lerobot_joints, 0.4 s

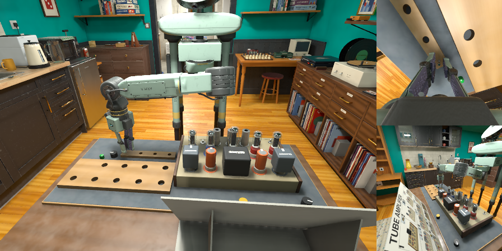R joints -16 106 89 115 75 84 24, 550 -298 56, 0 0 -100, 85 -53 0, 17. Torso joints 612. Base. Camera 1203 -13 514, -88 -4 -48, -4 100 -2
{"j1.pos": -16.0, "j2.pos": 105.6, "j3.pos": 89.0, "j4.pos": 115.0, "j5.pos": 75.3, "j6.pos": 84.5, "j7.pos": 23.8, "grip.pos": 14, "t1.pos": 612.2, "forward.pos": 0.0, "left.pos": 0.0, "turn_left.pos": 0.0}

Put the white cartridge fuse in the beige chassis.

{"j1.pos": -15.9, "j2.pos": 105.2, "j3.pos": 89.6, "j4.pos": 115.2, "j5.pos": 75.9, "j6.pos": 84.0, "j7.pos": 23.6, "grip.pos": 14, "t1.pos": 612.2, "forward.pos": -0.1, "left.pos": 0.2, "turn_left.pos": 0.0}
